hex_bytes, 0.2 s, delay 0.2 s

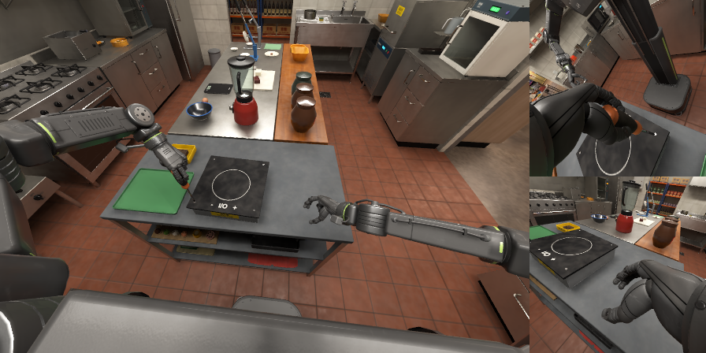R 153 550 274, -52 85 -5, -11 -1 99, 44, tips 13 11 105, 20 68 105, 6 68 105, -8 34 55, -18 33 50. L -288 466 368, 0 100 0, -81 0 58, 25, tips 13 -19 104, 21 -56 105, 5 -58 106, -9 -36 47, -18 -35 43. Base. Head 6 52. Camera 722, 0 78 62, 100 0 0

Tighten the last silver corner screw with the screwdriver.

80080080080080080073D8008008008008008008008008008008008008008008008037FD8087F3809320E1C800800800800800800800800800800800800800800800800800800800800
